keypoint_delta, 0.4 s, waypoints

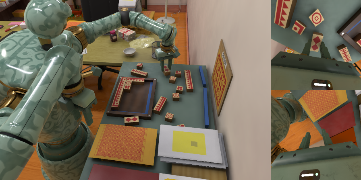R -189 470 393, 0 100 -1, 87 0 -49, 39. L 129 664 892, 0 100 0, -97 0 -24, 30. Base. Camera 1511, -4 68 74, 100 6 0

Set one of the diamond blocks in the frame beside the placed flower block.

R500500500 L381472415527500511471500485
